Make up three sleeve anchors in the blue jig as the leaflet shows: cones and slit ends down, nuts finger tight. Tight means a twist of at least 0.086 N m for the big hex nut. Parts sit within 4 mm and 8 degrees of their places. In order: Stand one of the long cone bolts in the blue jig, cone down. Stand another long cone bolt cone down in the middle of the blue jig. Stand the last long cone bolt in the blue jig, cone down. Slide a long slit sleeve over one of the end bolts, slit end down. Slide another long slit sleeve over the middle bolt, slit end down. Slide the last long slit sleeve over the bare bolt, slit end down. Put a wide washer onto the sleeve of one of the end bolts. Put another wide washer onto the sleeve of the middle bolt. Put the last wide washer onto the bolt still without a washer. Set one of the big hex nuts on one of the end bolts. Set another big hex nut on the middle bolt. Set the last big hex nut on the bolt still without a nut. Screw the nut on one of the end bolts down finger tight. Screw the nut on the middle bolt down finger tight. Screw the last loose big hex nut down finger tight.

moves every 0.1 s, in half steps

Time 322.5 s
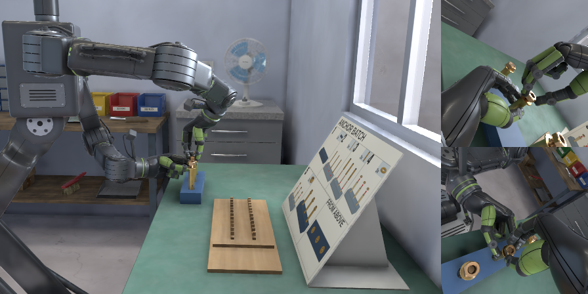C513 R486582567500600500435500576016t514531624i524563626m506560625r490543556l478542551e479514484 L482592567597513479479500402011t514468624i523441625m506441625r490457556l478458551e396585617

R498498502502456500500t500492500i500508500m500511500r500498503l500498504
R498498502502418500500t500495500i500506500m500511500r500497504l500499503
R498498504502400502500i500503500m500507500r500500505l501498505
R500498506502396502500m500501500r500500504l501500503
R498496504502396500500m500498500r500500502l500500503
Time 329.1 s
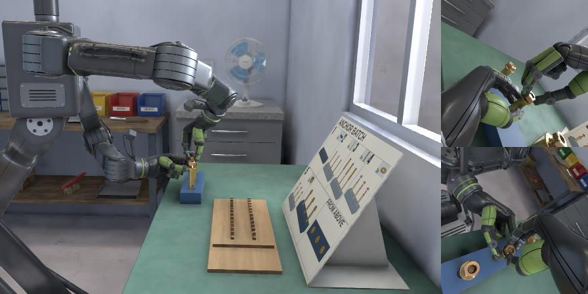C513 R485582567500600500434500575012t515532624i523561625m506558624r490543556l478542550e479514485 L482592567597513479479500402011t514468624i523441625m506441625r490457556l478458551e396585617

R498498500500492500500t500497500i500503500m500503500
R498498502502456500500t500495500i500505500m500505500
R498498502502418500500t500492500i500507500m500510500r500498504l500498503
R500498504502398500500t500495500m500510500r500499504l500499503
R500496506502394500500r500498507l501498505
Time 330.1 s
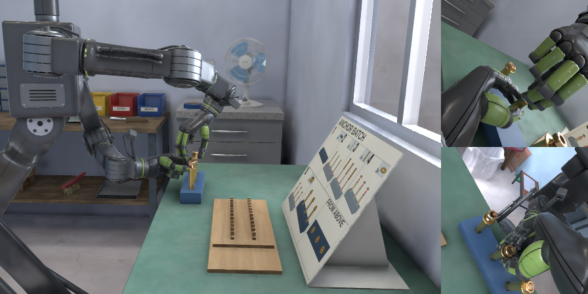C513 R485582568499600501420500439030t515524624i524570625m506570626r490540565l479539558e480515519 L482593567597513479479500402011t514468624i523441625m506441625r490457556l478458551e396585617

R498498502502396498500l500500501
R498498502502396498500e495470528
R498498500502396498500
R498498500500396500500
R498498498500396500500
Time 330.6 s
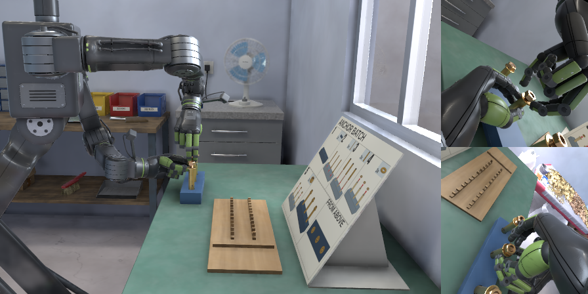C513 R485582568500600501507501400030t515524624i524570625m506569626r490541566l479539559e479508525 L482592567597513479479500402011t514468624i523441625m506441625r490457556l478458551e396585617

R498498498502396500500
R498498498502396500500
R498498498502396500500
R498500498502398502500e506476450 Lt500483494
R498498498502398500500e508484432
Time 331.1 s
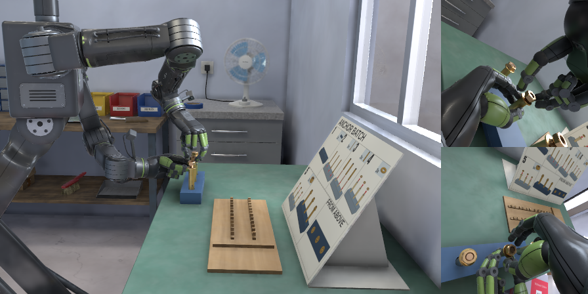C513 R485582568500600500587501451030t515524624i524570625m506569626r490541566l479539559e480500516 L482592567597513479479500402011t514468624i523441625m506441625r490457556l478458551e396585617

R500498496502398500500
R500500496502396500500
R500498498502404500500
R500498498502440500500
R500498500502478500500
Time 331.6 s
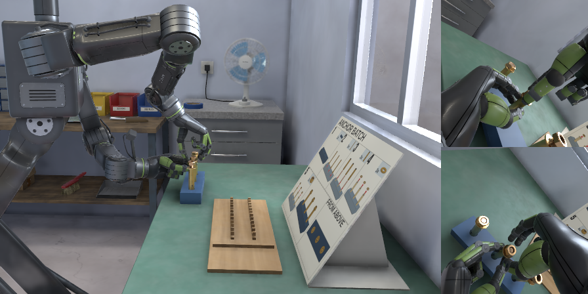C513 R484582567500600500595500532030t515524624i524570625m506569626r490541566l479539559e480494498 L482593567597513479479500402011t514467624i523441625m506441625r490457556l478458551e396585617

R500498502
hold
hold
hold
R500498500498500500500t500504501i500495500m500495500
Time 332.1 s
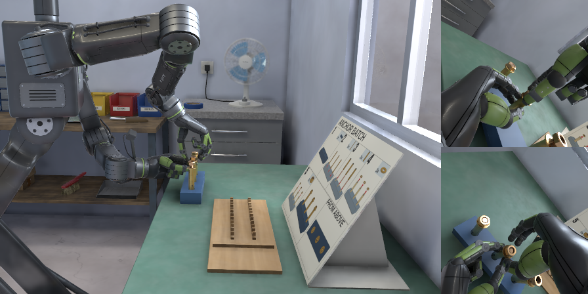C513 R484582567500600501594500534030t515524624i524569625m506569626r490541566l479539559e480494497 L482593567597513479479500402011t514468624i523441625m506441625r490457556l478458551e396585617

hold
Rt500504500i500494500m500494500
Rt500506500i500494500m500494500
Ri500494500m500494500
Rt500505500i500494500m500494500
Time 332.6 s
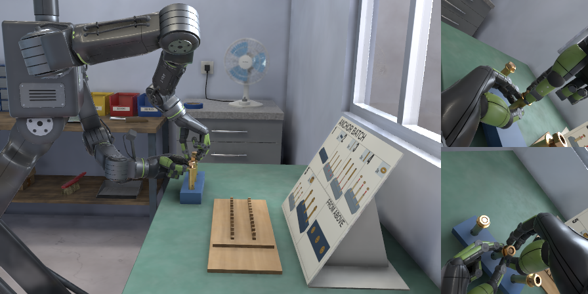C513 R485582567500600500594500534015t515530625i524561626m506560626r490541566l479539559e480494497 L482593567597513479479500402011t514468624i523441625m506441625r490457556l478458551e396585617

R498500500t501505499i499497499m500498499
R498500500500508500500t501513496i499494498m500495497r500500498l500501499
R498500500498544500500t502521492i498491496m499492495r500500497l501500497
R496500502498582498500t502521492i498489496m499491496r500500497l501501497
R496500506498600498500t503522492i498487495m499490496r500500497e504530582
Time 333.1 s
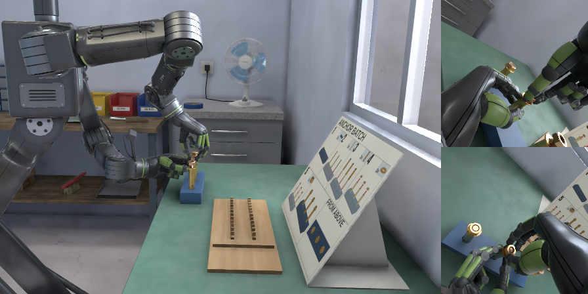C513 R485582567500600500600500494011t514534624i524561626m506558625r490541563l479539556e481497504 L482593567597514479479500402011t514467624i523441625m506441625r490457556l478458551e396585617

R496500506498604498500t504521493r500500497l501501498
R496498504498606498500l500500498
R496498502496604500500m500492497r500500497l500500498
R498498502496606500500
R498498502498604498500r500501497l500501498e491522542 Le502500500
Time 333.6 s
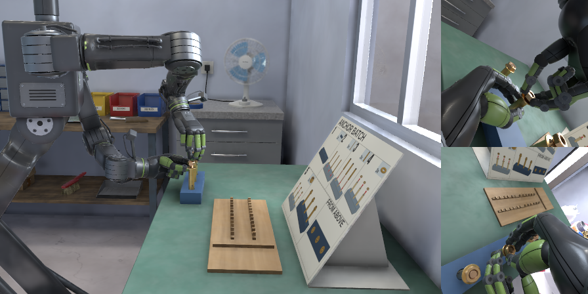C513 R485583568500600500550500414010t513534624i525560625m505558625r490541559l479540553e480507521 L482593567597513479479500402011t514467624i523441625m506441625r490457556l478458551e396585617

R498498502498604498500e493512536
R498498502498604500500e493506528 Le500500500
R500498502498604500500t505521493i496487496m500491496r500501499l500501499e496504516
R500498500498604498500
R500498498498604498500
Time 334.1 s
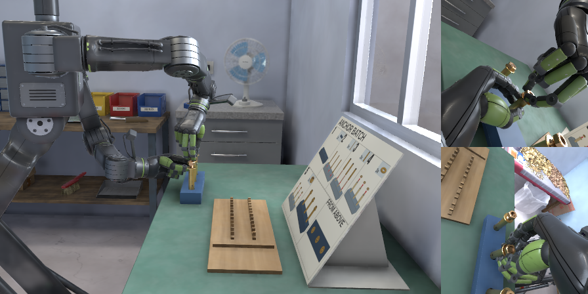C513 R485583568500600499456500410010t515534624i524561626m505558625r490542557l478542551e478510527 L482593567597513479479500402011t514467624i523441625m506441625r490457556l478458551e396585617

R500498498498602498500t504520492i497485494r500501499
R500498498498602498500
R500498498500604498500
R500498496500602498500
R500498496498602500500
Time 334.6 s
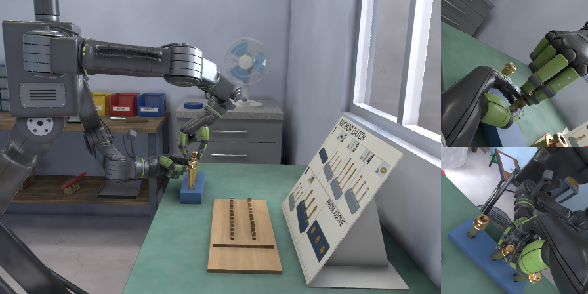C513 R486583568501600500401500485010t515533624i523561626m505557625r490543556l478542551e481514513 L482593567597514479479500402011t514467624i523441625m506441625r490457556l478458551e396585617

R498500496498602500500
R498500496498604498500
R496500496498604498500
R496500496498596498500m501493497
R496498498500560500500 Lt500483495i500509496
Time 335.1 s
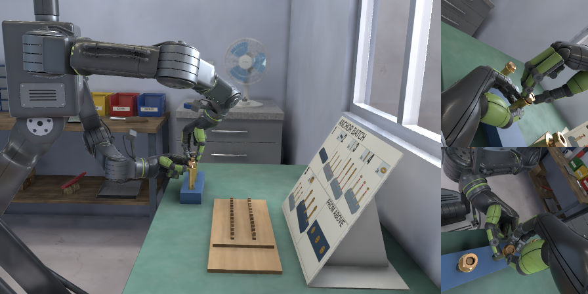C513 R486583567500600500428500570010t515533624i523561626m506557625r490543556l478542551e480513489 L482592567597513479479500402011t514467624i523441625m506441625r490457556l478458551e396585618

R496500500500522500500
hold
hold
Li498507498
Rt502516495i499489497m499495498
R498498498t501506499i500496499m500498499
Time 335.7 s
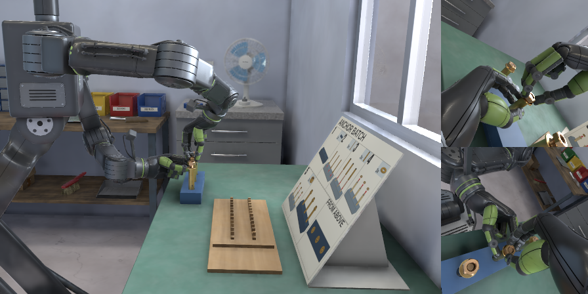C513 R485583567500600500431500572011t515533624i524561626m506557625r490543556l478542551e479513486 L482593567597514479479500402011t514468625i524441625m506442625r490457556l478458551e396585618

Rt500499500i500501500m500501500
R498498500t500497500i499503500m501503500
R498498502500492500500t500495500i499505500m500505500
R498498502502456500500t500491500i499509500m500512500r500499502l501498502
R498498502502418500500t500494500i500506500m500512500r500498506l501497503
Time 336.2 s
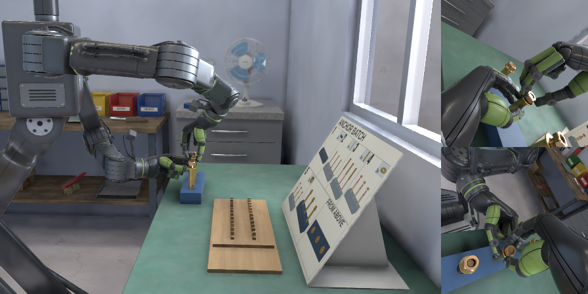C513 R486583567500600500422500562024t515526625i523567626m507564625r490542557l478541552e480514489 L482593567597514479479500402011t514468625i523441625m506442625r490457556l478458551e396585617

R498496504502400500500t500498500m500508500r500499504l500498505
R498496506502396502500m500501500
R498496504502396502500m500498500r500500502l500500502
R498498502502396500500i500499499l501500502
R498498502502394500500r500500502
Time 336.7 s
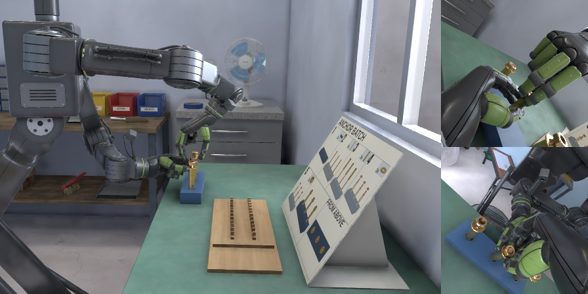C513 R486583568500600501404500472030t515524625i523569626m507570625r490541562l478539557e481516513 L482593567597514479479500402011t514468625i523441625m506442625r490457556l478458551e396585617

R498498502502394500500r500500502l501500502
R498496502500396500500r500500502l500500502
R498498502500396500500r500500502e491476544
R498498502502396500500
R496498500502396500500r500499501
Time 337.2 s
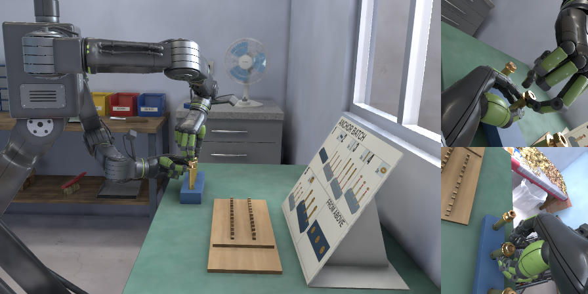C513 R485583568499600500470500405030t515524625i523569625m507570625r490541565l479539559e479511526 L482593567597514479479500402011t515468625i523441625m506442625r490457556l478458551e397586617

R496496498502396500500
R498498498502396500500
R498498498502398500500
R498498498502396500500
R498498498502396502500 Lt501482494i499509497m500509496
